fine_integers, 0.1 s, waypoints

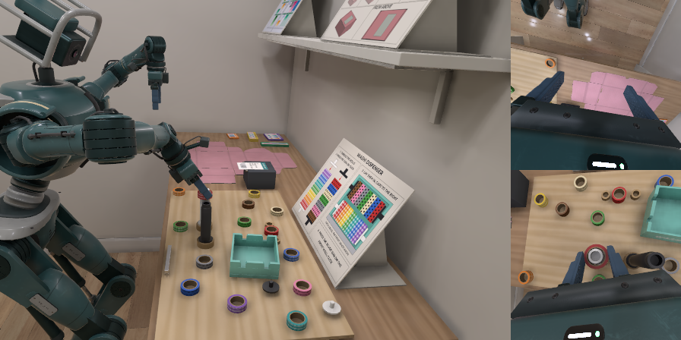R 455 -116 132, 55 16 -82, 26 -96 -1, 41. L 288 331 293, 0 0 -100, 0 100 0, 110. Base. Camera 414 -1104 581, 17 92 -36, 99 -16 7
45532,-11616,13200,-28888,-3850,-9113,4086,28797,33111,29326,-8,31394,30,11000,0,0,0

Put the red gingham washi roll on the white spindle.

45459,-11605,7437,-28891,-3890,-9079,3295,28853,33095,29319,-2,31416,-1,11000,-61,-34,1
